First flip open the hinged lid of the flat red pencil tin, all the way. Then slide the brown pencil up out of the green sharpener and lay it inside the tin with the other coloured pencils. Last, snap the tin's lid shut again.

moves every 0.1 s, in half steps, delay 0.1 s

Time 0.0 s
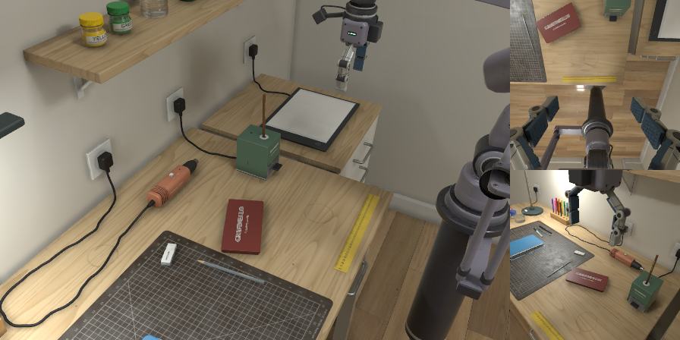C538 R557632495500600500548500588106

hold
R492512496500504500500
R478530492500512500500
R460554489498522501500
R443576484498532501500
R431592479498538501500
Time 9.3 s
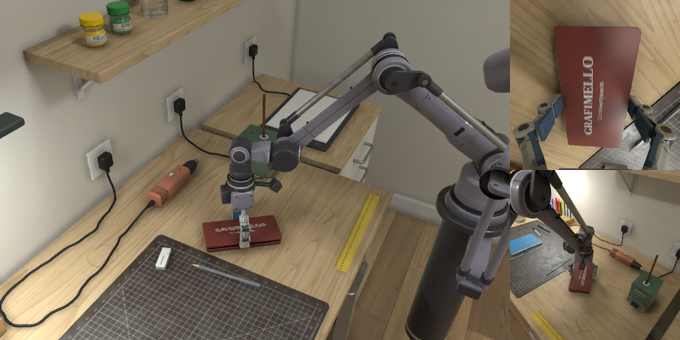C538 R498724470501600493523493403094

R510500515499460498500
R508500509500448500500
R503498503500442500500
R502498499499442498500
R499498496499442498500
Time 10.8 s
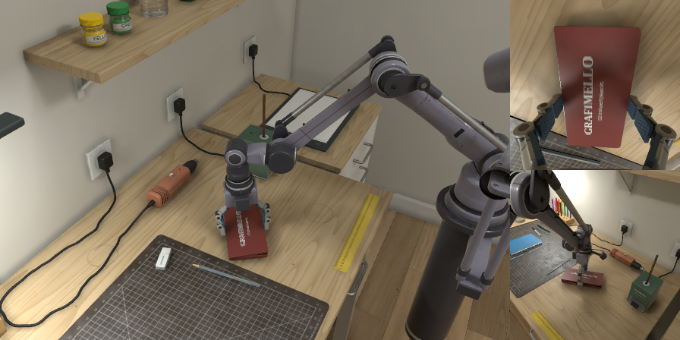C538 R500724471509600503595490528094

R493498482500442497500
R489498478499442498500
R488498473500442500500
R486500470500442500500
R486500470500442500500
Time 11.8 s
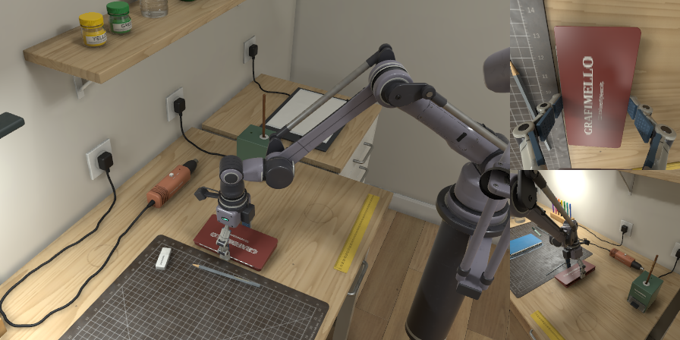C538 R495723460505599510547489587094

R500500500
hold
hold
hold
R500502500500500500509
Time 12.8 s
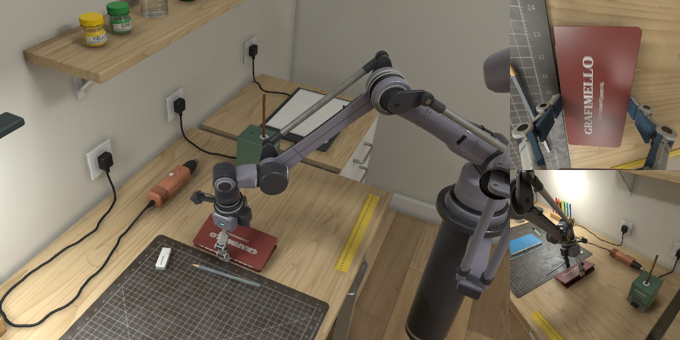C538 R494722459513596524545472585095

R495488491531500485500
R495488491529500484500
R495494491518500490500
R498500494
R499504496498500501500
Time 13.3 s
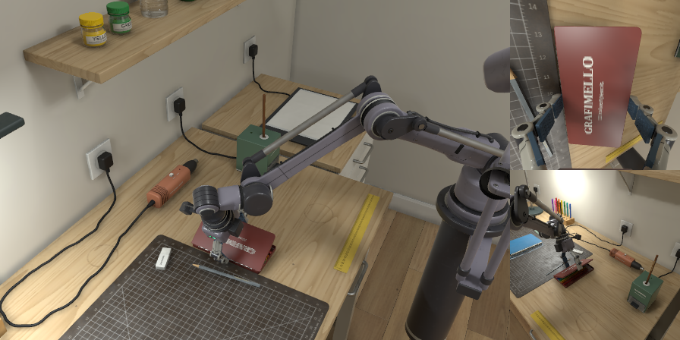C538 R493719458523588543541452577095

R498504494494500502500
R498502494493502504500
R498498494494502505500
R498494494488502507500
R495488491480500511500
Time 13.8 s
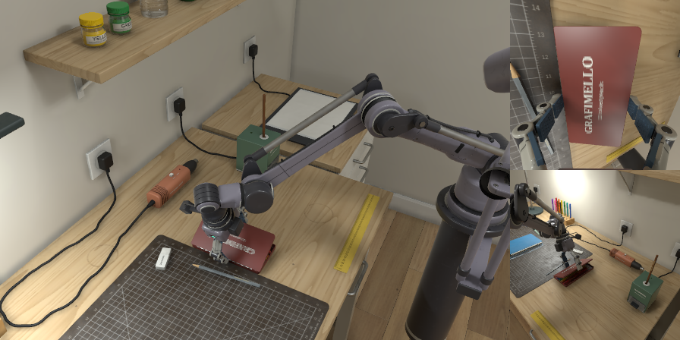C538 R493718457520590538543457580094

R494482489476500515500
R493480488471500516500
R491476486468500518500
R492474484468500518500
R493474485468500518500
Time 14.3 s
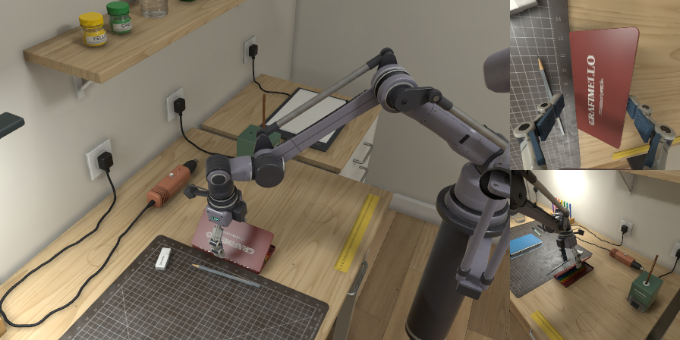C538 R491712453505599511547488587093

R491472486469500515490
R490470485476500512500
R489470480484500508465
R488472476
R484478471502500499467
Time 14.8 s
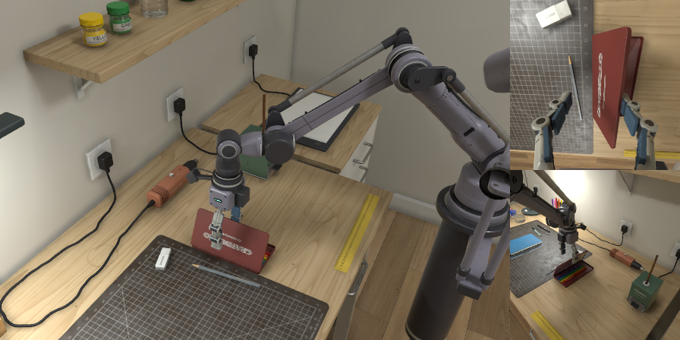C538 R489705449497600495547506588056

R480488462507500496500
R479502458512500496507
R481518461518500490500
R485532469524500488521
R487540475520500489500
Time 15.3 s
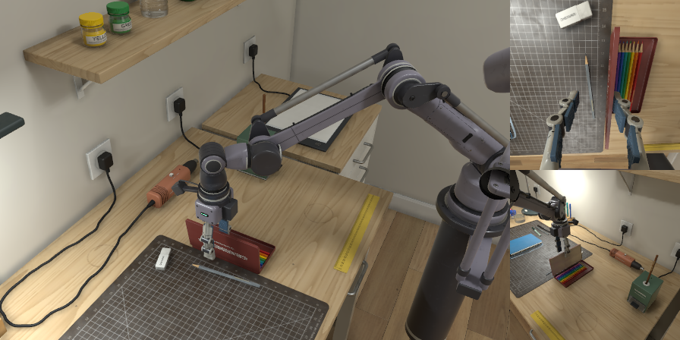C538 R483707439505599510547488588062

R488542476512500493503
R488548476507500496500
R489534480
R493506488502500499500
R496482493503500497495
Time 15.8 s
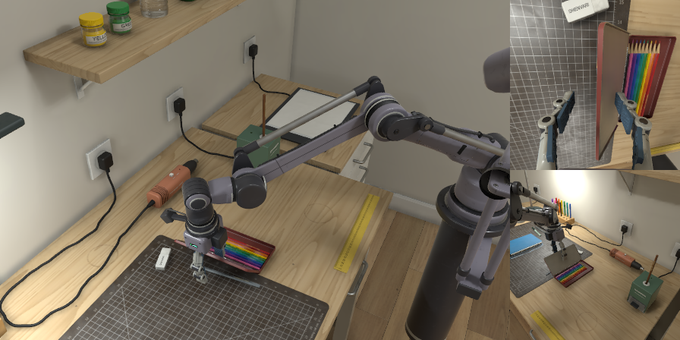C538 R481714434508598516546482587065

R500466497503500497500
R501462502504500499500
R501474504
R500490500
hold
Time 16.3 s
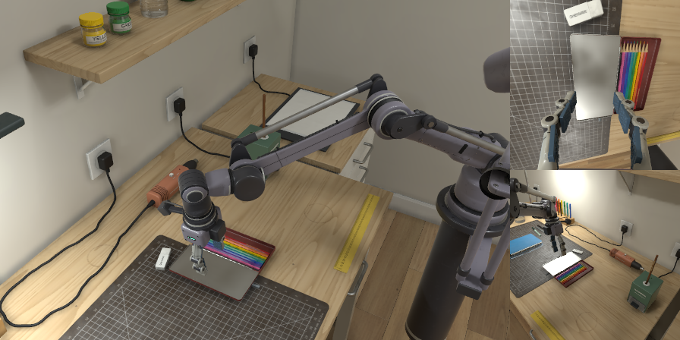C538 R481708434510598519546479586060

hold
R506496521507488496500
R513490544516474492497
R519484564524462488500
R524482576528456487497
R523480582530454480500
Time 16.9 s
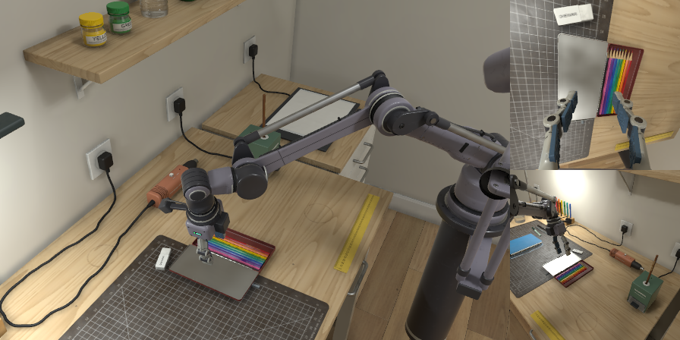C538 R484705446509593536521463590055

R524478583533454473500
R526478582533456471500
R526480582532458469496
R524480583531462465500
R524478583531466462500
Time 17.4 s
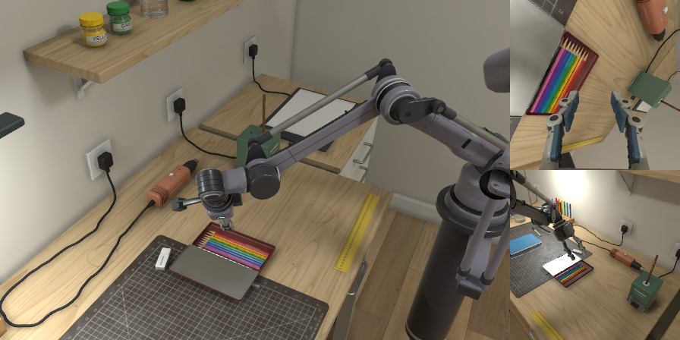C538 R491700466511577562478441578051

R526478582530468458500
R526480582530472455496
R526480582530476452500
R525478581529478450500
R525478578525482449500
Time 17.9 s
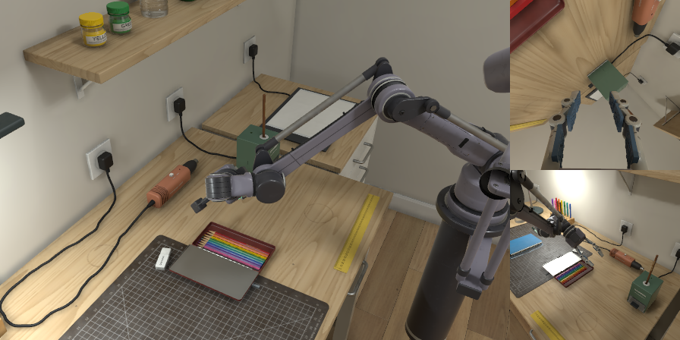C538 R497694488518551584435442549047

R526480579523486445496
R526480579524490444500
R525480578524494444500
R525478578521498444500
R524480573520502445497
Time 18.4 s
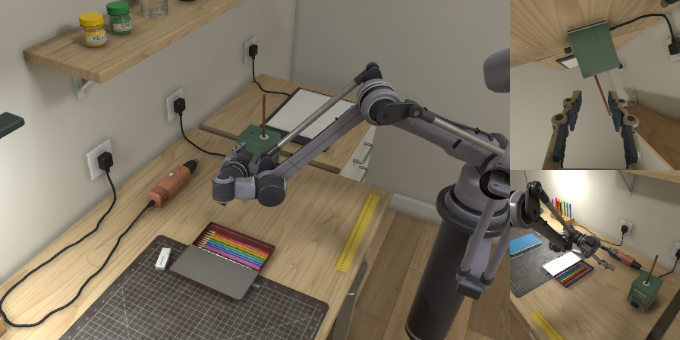C538 R505687512528516595408478531043

R521484560516502453500
R514488543511502466500
R506494523506502482500
hold
R501500502
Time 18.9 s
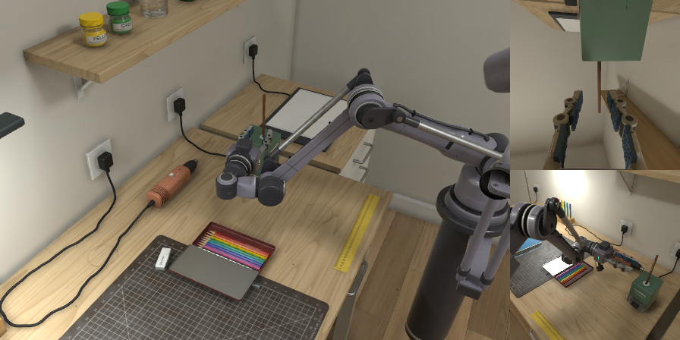C538 R508685522532500595405500532040

hold
R500500503500500500495
R501498517499500498500
R506498536499500498489
R509498549499500498500
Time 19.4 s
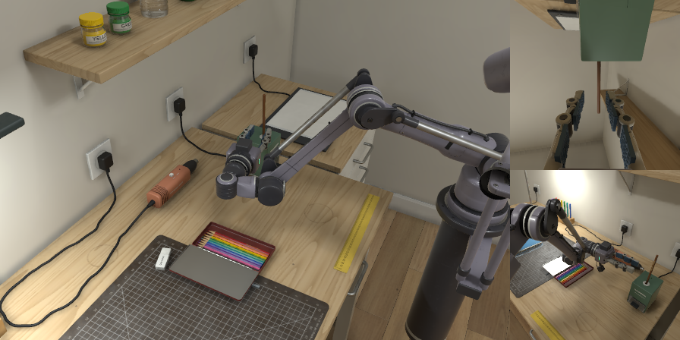C538 R508684524532500595405501532032

R509496555499498496496
R508496551
R506498539
R502498522499500498500
hold
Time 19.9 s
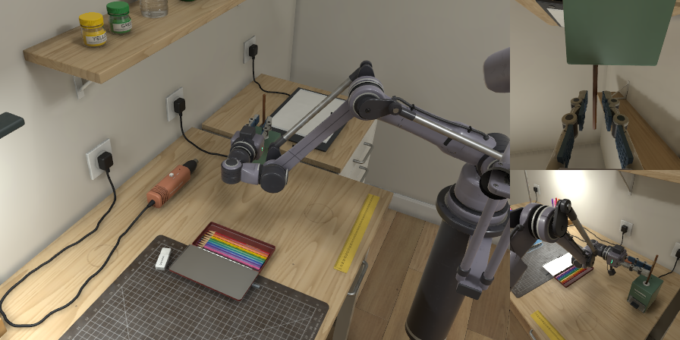C538 R510684537532500595405503532024

hold
R499500498500500500476
hold
hold
R500502500
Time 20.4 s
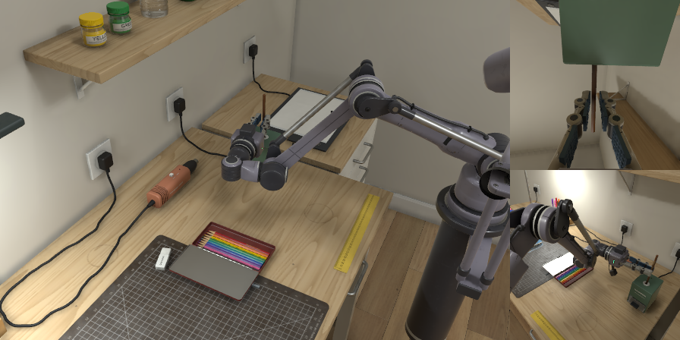C538 R511684537532500595405504532006

hold
hold
R498478501
R496454501
R496432501
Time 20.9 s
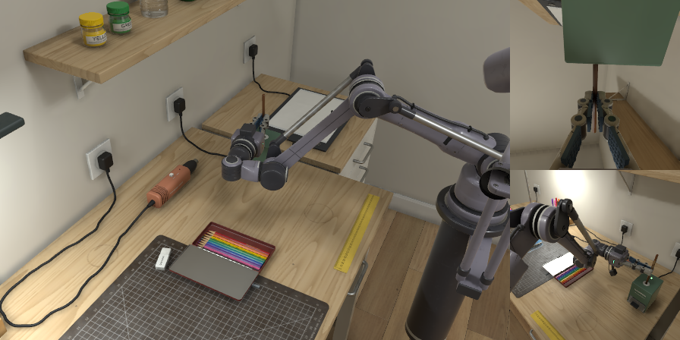C538 R511681537532500595405504532005

R495424497501498504500
R495446478494500521500
R493480459486500537500
R490510446481500546500
R490530441476502553500
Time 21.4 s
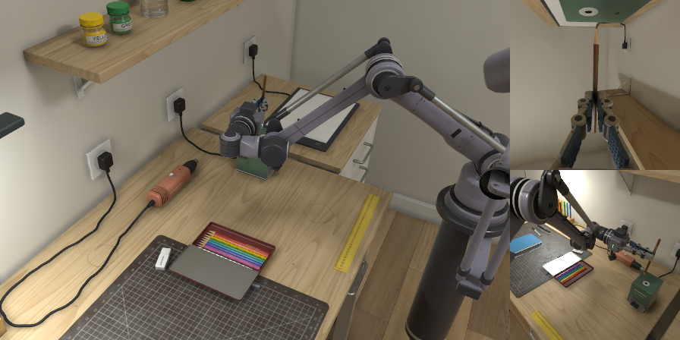C538 R509669531531513594406488532005

R491538435476506556500
R491538435473510556500
R489538436472514554500
R489538436471518552500
R491538435471522550500
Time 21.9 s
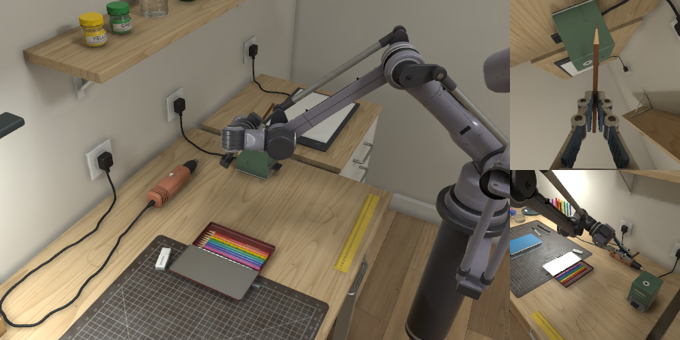C538 R506679514522548585425453547005

R491538435470526548500
R491538435470528545500
R491536438469532544500
R489536436467534542500
R491536435466536538500
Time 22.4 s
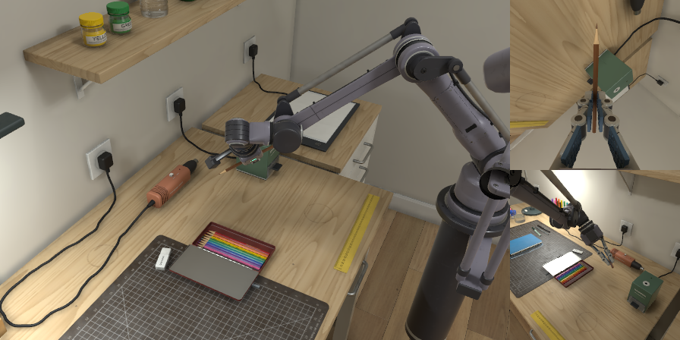C538 R504689497514577562464446576005

R491536435465538533500
R492536437464542529500
R491536438465544526500
R491536438465544523500
R491534438464546519500
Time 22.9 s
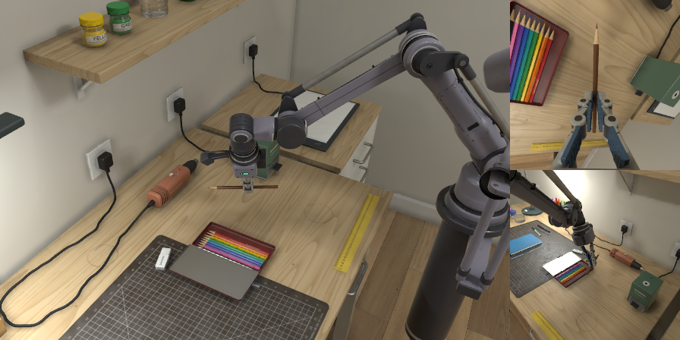C538 R502699479507595530510469595005

R492536439463546515500
R493540447466540512500
R493544457475532510500
R498546476487518506500
R501542492
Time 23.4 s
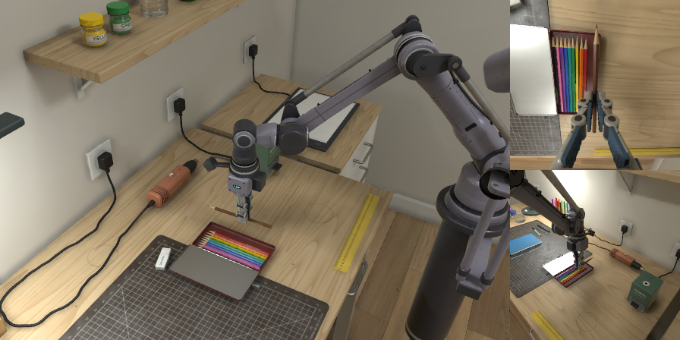C538 R500710465500600501546499589005

R500526500
hold
hold
hold
R503516497
R506530495
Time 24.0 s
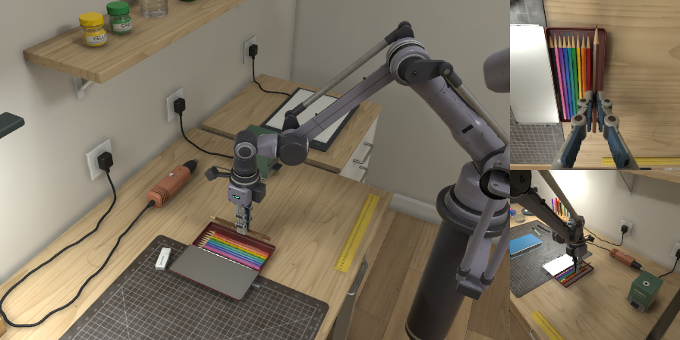C538 R500714465500600501547500589005

R505532496
R504526499499500498510
R502516499
hold
hold
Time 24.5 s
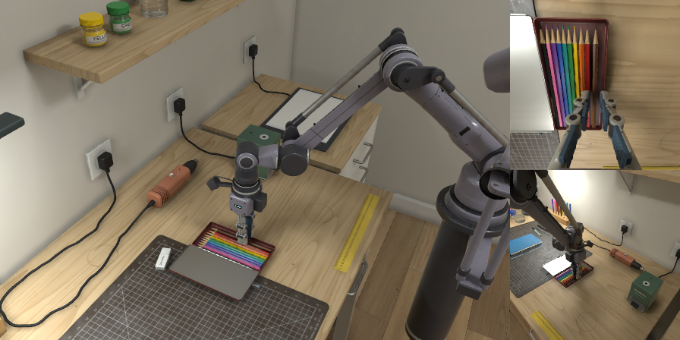C538 R501721464501600500547500589016

hold
hold
R500482500498500501504
R496464495498500501506
R483462473
R466472445
